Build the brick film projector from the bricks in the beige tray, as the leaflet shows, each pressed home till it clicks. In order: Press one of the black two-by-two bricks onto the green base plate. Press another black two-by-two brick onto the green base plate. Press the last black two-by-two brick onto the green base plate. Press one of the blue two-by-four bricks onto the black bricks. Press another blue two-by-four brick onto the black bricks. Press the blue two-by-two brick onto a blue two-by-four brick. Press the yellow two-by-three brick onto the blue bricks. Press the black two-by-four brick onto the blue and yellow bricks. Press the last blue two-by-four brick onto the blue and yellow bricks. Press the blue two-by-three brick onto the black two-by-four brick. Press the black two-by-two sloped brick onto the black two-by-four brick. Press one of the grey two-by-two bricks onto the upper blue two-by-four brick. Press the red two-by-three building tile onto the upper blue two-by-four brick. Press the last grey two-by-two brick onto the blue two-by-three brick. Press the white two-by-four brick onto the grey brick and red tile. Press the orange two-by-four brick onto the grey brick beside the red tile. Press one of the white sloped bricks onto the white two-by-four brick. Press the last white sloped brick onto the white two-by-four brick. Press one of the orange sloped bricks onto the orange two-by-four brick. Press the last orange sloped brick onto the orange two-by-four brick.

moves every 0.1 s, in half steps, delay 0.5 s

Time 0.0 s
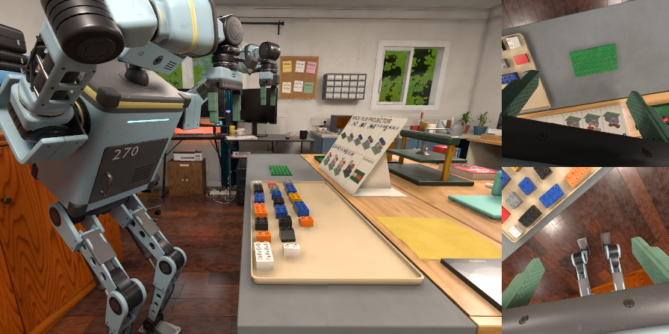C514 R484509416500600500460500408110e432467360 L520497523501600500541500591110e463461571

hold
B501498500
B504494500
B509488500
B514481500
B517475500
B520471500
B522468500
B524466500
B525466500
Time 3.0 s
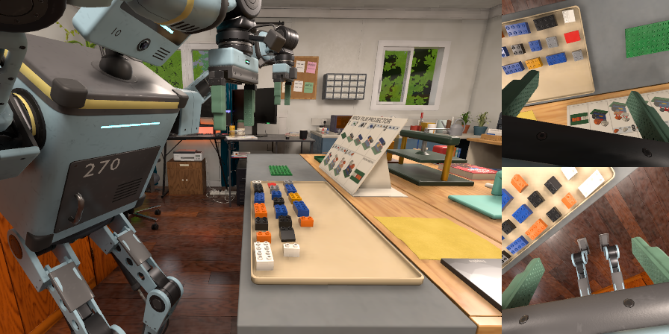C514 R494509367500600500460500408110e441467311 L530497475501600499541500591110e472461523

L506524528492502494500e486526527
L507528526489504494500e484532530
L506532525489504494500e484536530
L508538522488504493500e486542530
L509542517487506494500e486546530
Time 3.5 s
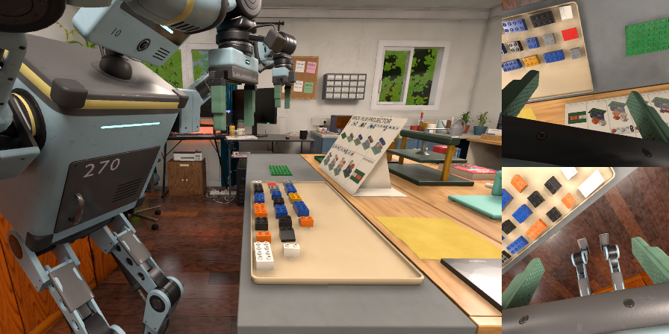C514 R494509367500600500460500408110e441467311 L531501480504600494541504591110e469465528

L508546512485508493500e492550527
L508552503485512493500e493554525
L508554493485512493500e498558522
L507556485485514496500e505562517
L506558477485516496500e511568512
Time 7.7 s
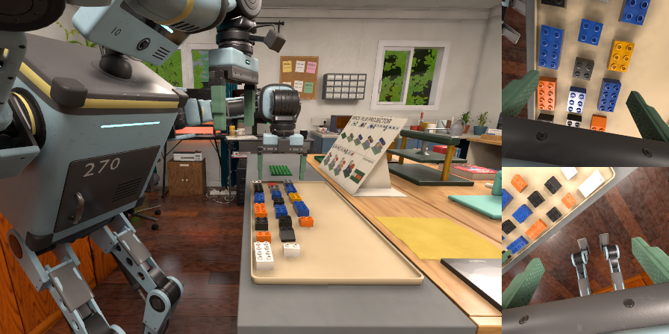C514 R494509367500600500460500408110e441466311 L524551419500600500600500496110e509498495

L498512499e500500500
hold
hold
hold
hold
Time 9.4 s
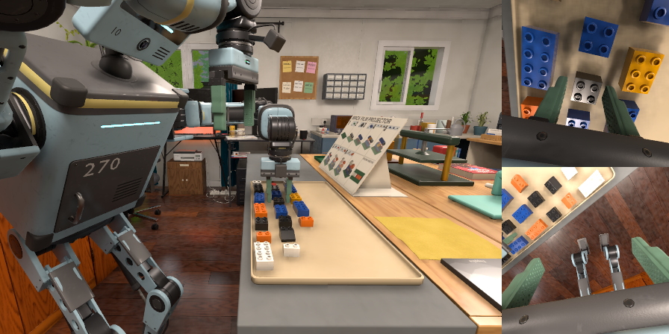C514 R494509367500600500460500408110e441466311 L523570419500600500600500497045e510505494

L500500500500500500464
hold
hold
hold
R495502493 L500488500
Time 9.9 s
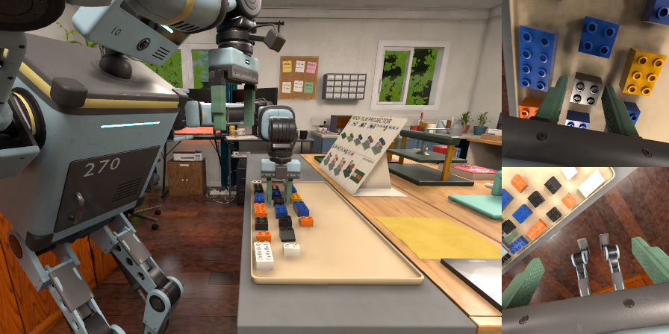C514 R494509367500600500460500408110e441466311 L523570419500600500600500497031e510505494

R487504484 L502474501
R480508474 L501456506
R475510465 L501448518
R468512454 L506462553
R461514449 L511482586500498500500e465492577
R458516446 L512494601e454498586
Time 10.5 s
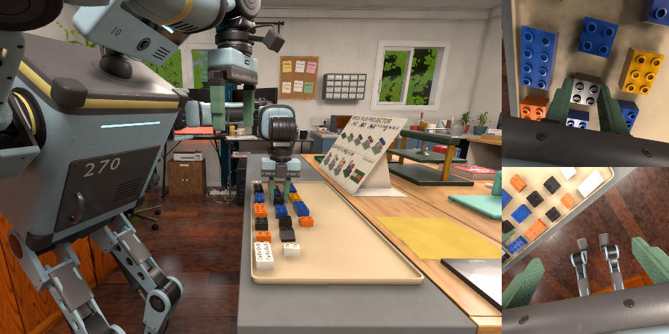C514 R492510366500600500460500409110e440467309 L523567419500600500600500497030e510504495

R458514446e454510451 L510498603e449506584
R459514445e452508454 L510500603e446510577
R459516445e451512456 L513500602e443510572
R459516445 L513500602e441508568
R459514445 L512500601500500500500
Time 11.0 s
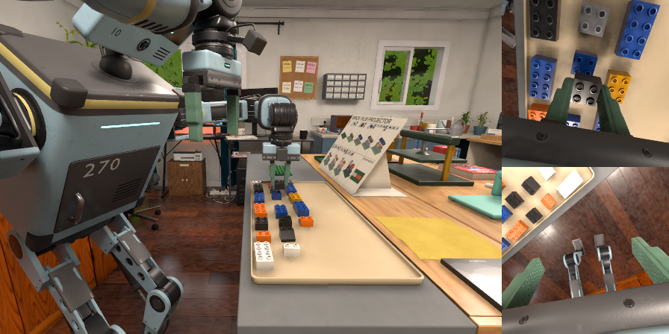C514 R483514353501600500460501408110e431470296 L525559436500600499600500498030e503502510

R459516445 L510500603500498500500
R459516445 L512502604
R459514445 L513502602
R459514445 L513502602
R460516448e443518475 L512504601
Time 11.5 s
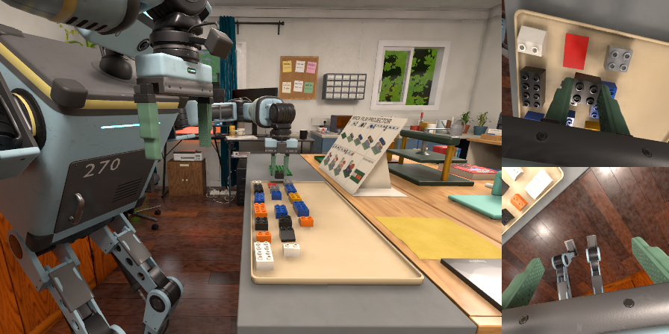C514 R472517338501600500460500408110e417474284 L528559463500600499600500498030e487504529

R459516445 L513506602
R461514446 L513508602500498500500
R460516448 L513508602
R466514455 L512508601
R475510465 L512510601e473506509
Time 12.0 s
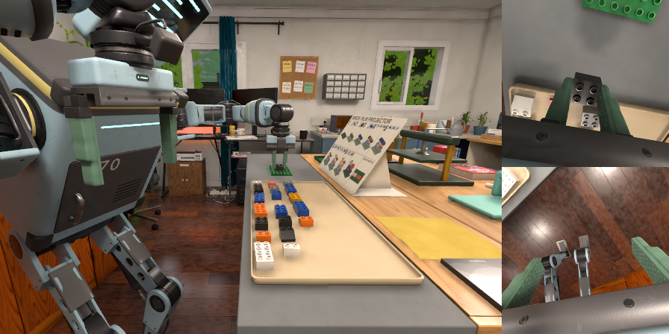C514 R461522323501600500460500408110e402481275 L532560492500600499600500499030e471507540

R481506475 L513510600e479508507
R487504484e481502498 L512510591e489506504
L509510576e493502502
L508510560
L505512539500498500500
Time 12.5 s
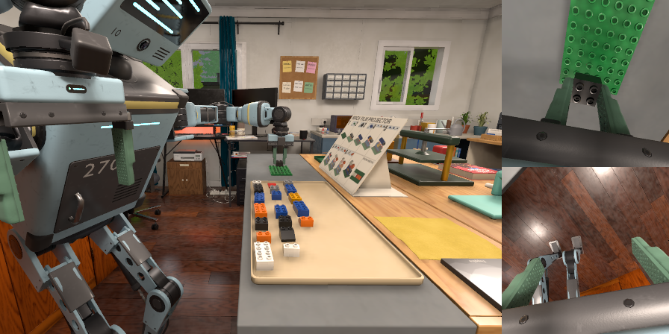C514 R452525310501600500460500408110e388488270 L535562520499600499600501500030e462509544

L504508521
L503504510
hold
hold
L497510500503500500500
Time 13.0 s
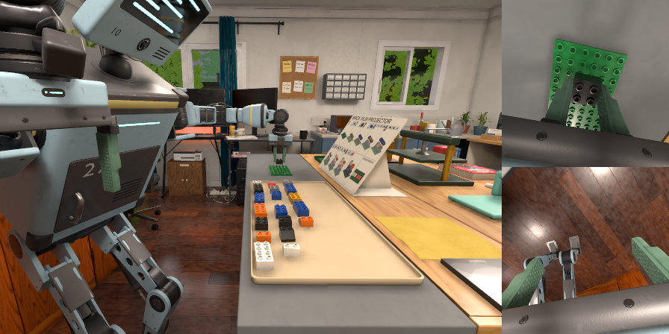C514 R450526308501600500460500408110e385488270 L537565539499600499600501500030e460509545

L493518502504500498500
R500500500502500501500 L496516502
L499510502
L500508500
L500508500
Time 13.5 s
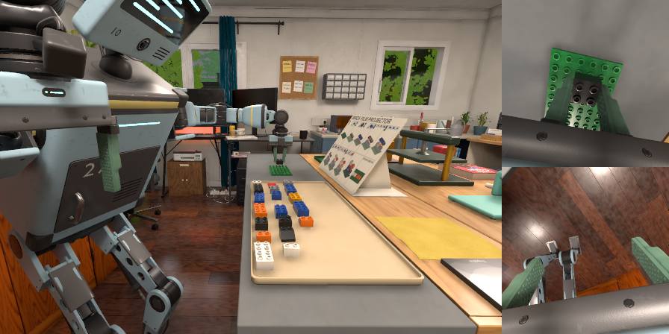C514 R450526308501600500460500409110e385488270 L537566540500600500600500500030e460509545

hold
hold
hold
L500502500
L500498500
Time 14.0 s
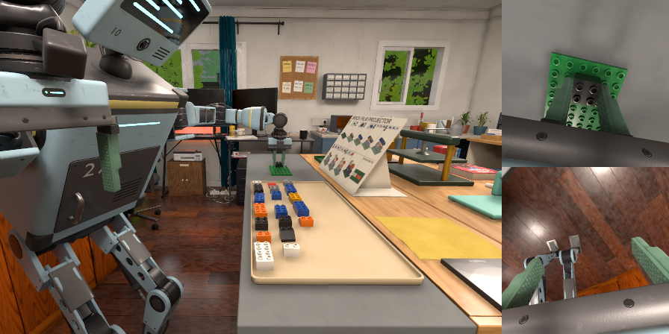C514 R450526308500600500460501409110e385488270 L536569540500600500600500501030e459509545

hold
L500498497
L500502497
L500506500
hold
L500502500
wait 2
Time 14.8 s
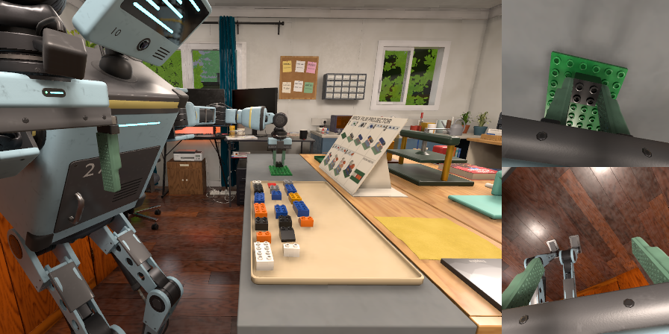C514 R450526308500600500460500409110e385488270 L536569540500600501600500500030e459509545

L500512500
L500520500
L500524500
L500526500
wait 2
L500512500
L500500500500500500515
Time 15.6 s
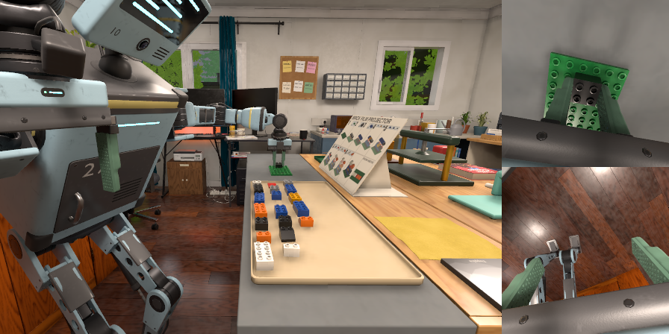C514 R450526308500600501460501409110e385488270 L536570540501600501600499501030e459509545

L500498500
hold
hold
hold
hold
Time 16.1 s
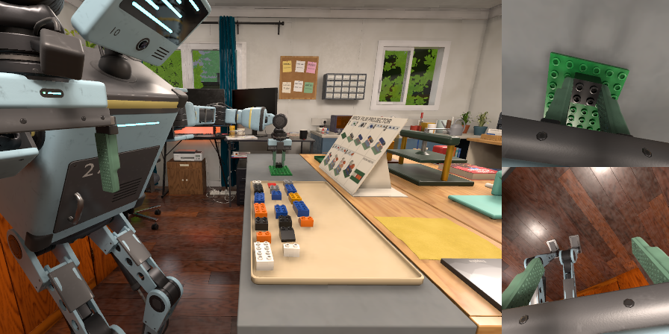C514 R450526308500600500460500409110e385488270 L536570540500600501600499501036e459509545

hold
L500484500
L500468497
L498458486
L496456469499502502500
L494470437
L492488407e509502495
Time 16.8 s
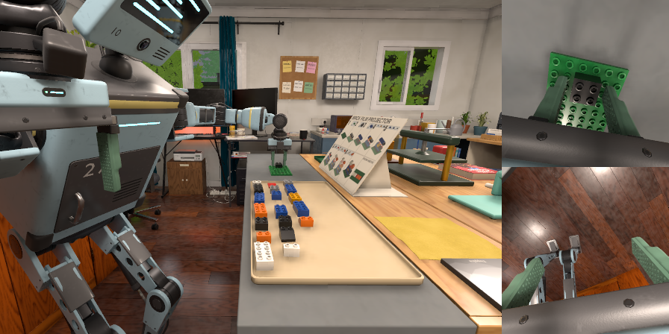C514 R451526308500600500460500409110e385488270 L536568540501600501600499501045e459509545

L492498394e516502492
L492500394e524498489
L492500391e531496486
L490502393
L489502394
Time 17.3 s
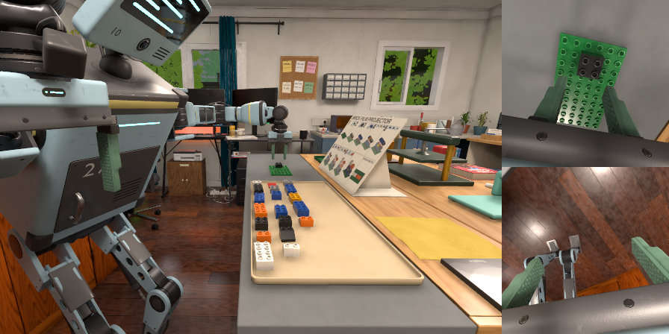C514 R450526308500600500460500409110e385488270 L535560530500600500600500500045e460509545

L490502393500502500500
L490500393
L490500393
L492502394e561488459
L492502394e564484451
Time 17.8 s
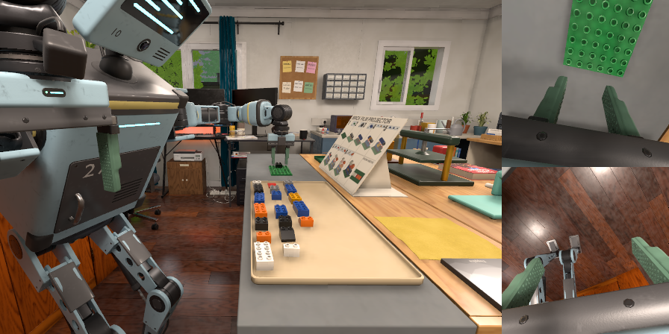C514 R450526308500600500460500409110e385489270 L533560501500600500600500500045e469508541

L491502396499502502500e565488444
L491502396e563490440
L490500393e563490430
L492498394e559486429
L492502394
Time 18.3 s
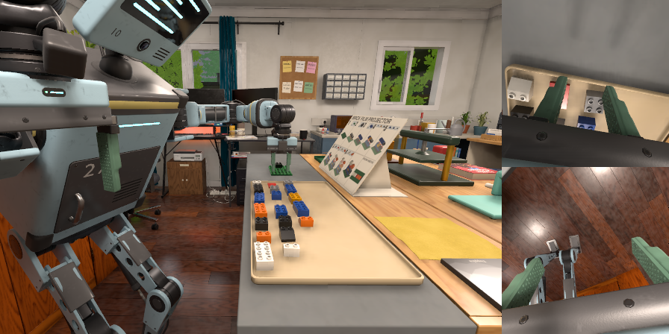C514 R451526308500600500460500409110e385488270 L531560471501600501600499499045e485505531

L492500394
L490500393
L490502393
L492502394500502500500e536492403
L492500394
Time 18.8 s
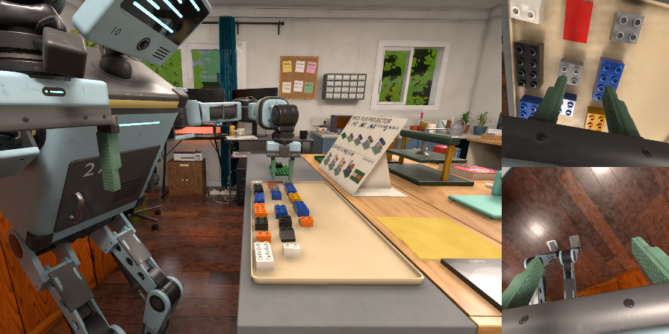C514 R450526308500600500460500409110e385489270 L528561442500600500600500498045e502502512

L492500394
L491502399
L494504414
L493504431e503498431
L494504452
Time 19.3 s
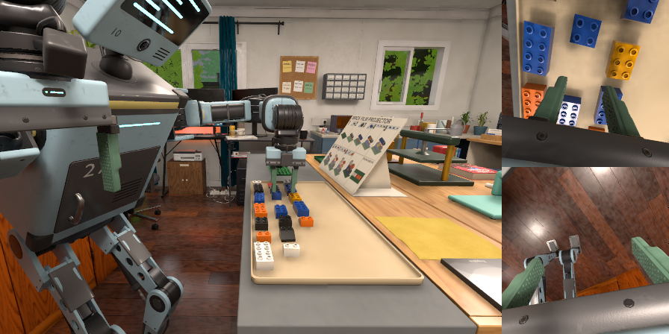C514 R451526308500600500460500409110e385488270 L526561410500600501600500497045e512501486

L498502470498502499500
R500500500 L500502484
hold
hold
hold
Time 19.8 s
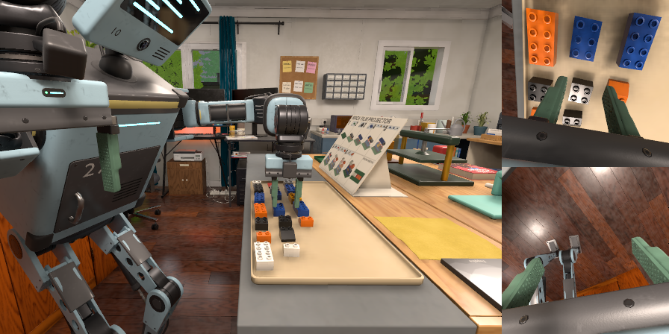C514 R450526308500600500460500409110e385488270 L524562389499600500600501497045e515501465

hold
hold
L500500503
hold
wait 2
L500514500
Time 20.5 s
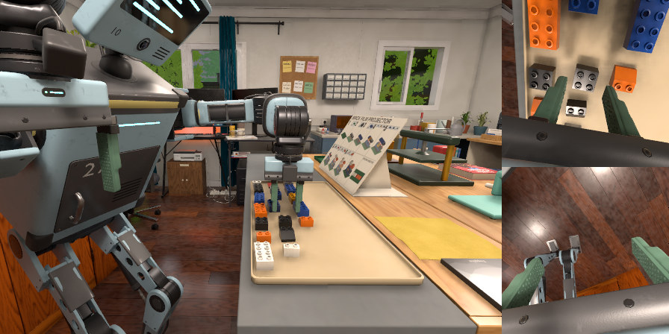C514 R450526308500600500460500409110e385488270 L524562387500600500600500496045e515502463

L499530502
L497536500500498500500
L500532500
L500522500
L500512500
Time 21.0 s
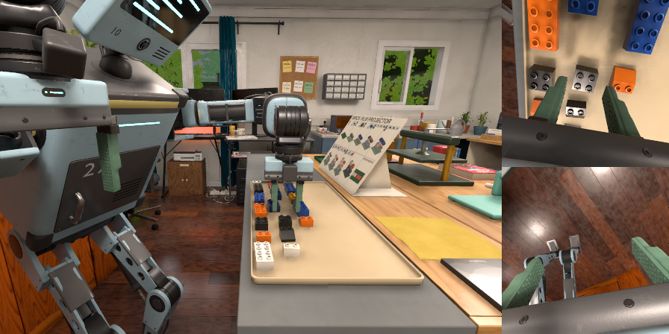C514 R450526308500600500460501409110e385488270 L524563387500600500600500496045e515502464

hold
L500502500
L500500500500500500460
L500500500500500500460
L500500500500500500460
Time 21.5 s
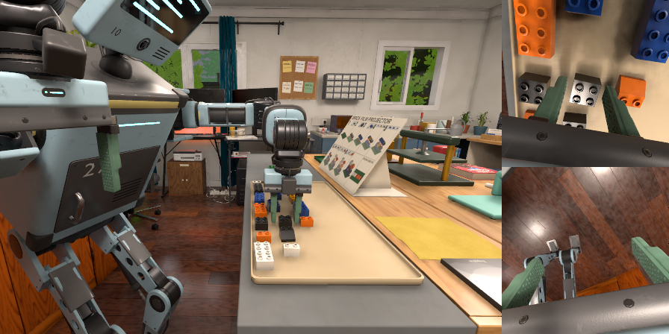C514 R451526308500600500460500409110e385488270 L524570387500600500600500497045e515506463

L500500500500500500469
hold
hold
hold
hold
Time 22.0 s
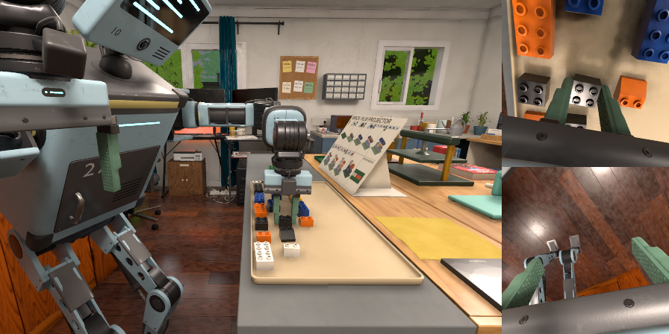C514 R450526308500600500460500409110e385488270 L524570387500600500600500497030e515506463

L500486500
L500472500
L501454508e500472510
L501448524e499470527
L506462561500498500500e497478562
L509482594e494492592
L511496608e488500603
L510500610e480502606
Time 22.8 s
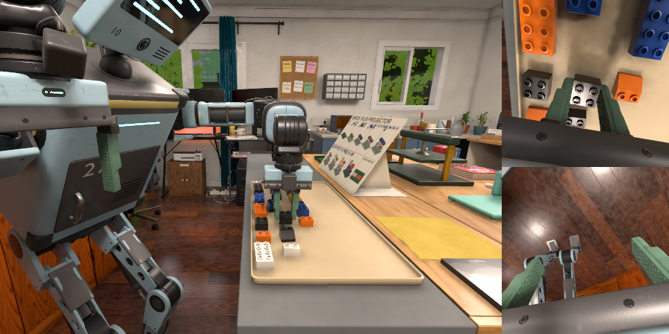C514 R451526308500600500460500409110e385488270 L524565388500600500600500497030e515503464

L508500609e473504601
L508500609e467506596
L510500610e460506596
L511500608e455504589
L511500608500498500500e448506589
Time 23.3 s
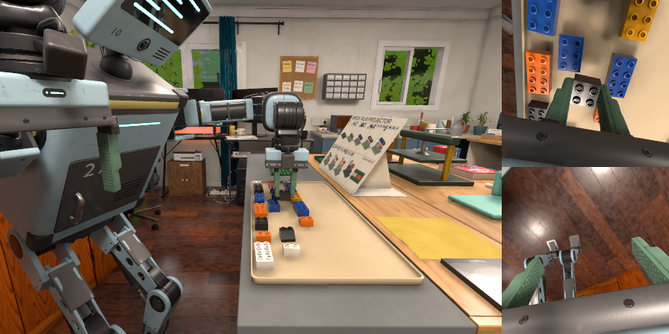C514 R451526308500600500460500409110e385489270 L526559411500600499600500498030e512501488

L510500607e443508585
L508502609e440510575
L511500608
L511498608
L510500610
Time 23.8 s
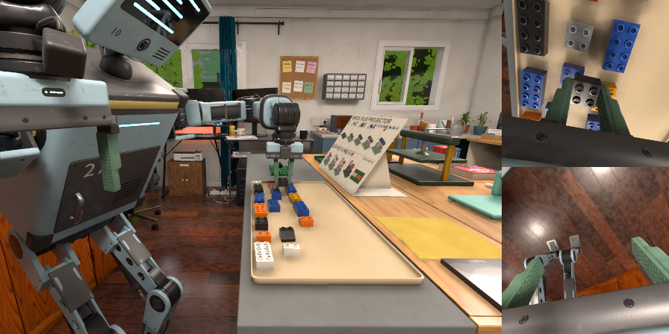C514 R451526308500600501460501409110e385488270 L529559441500600499600500499030e500502514

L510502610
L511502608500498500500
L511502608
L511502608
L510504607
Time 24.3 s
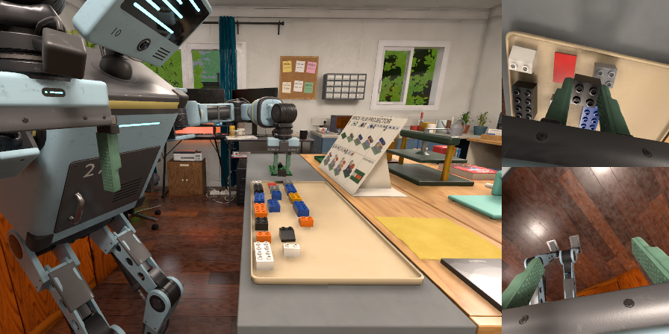C514 R451526308500600501460501409110e385488270 L531559471500600499600500499030e483505532

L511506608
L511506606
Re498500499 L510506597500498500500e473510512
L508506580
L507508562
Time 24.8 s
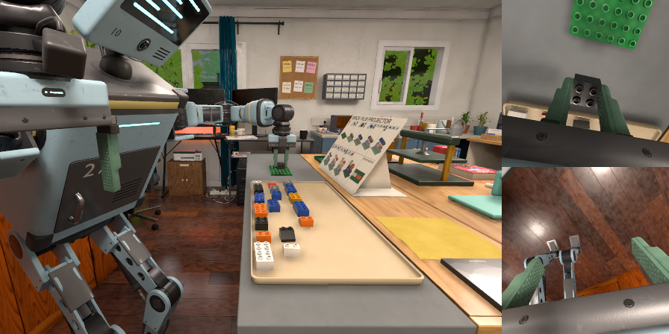C514 R450526308500600501460501409110e385488270 L534560504500600499600500500030e468508542

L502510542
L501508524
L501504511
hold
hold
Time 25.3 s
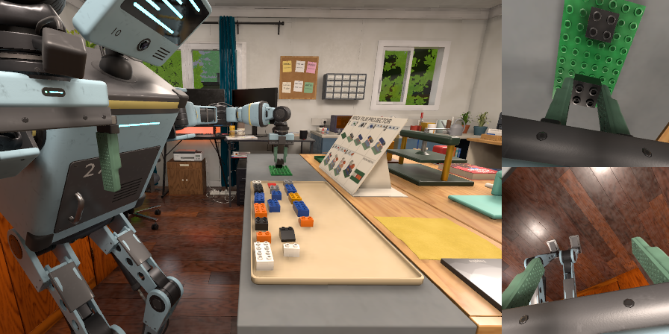C514 R450526308500600500460501409110e385488270 L536562525500600499600500500030e461509544

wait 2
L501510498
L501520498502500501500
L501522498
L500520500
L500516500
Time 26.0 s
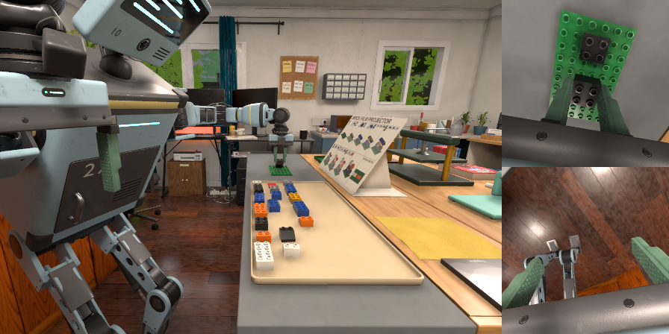C514 R450526308500600500460500409110e385488270 L536563529500600499600500500030e461509545

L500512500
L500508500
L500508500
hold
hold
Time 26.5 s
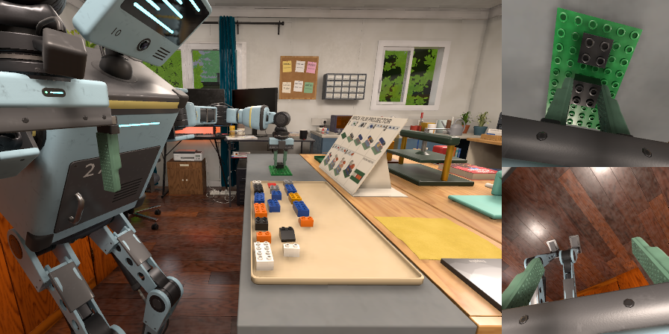C514 R450526308500600500460500409110e385488270 L537568528500600500600500500030e461509544

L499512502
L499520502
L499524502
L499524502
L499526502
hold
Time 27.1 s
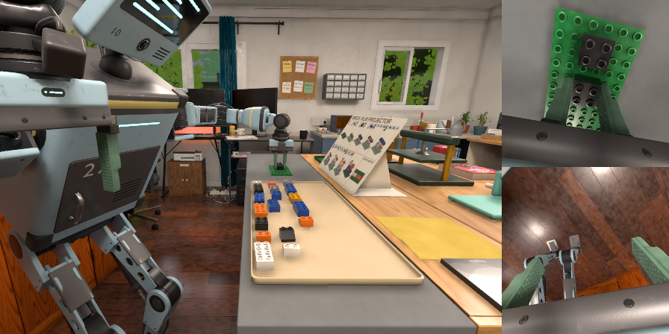C514 R450526308500600500460501409110e385488270 L536570528500600500600500500030e461509544

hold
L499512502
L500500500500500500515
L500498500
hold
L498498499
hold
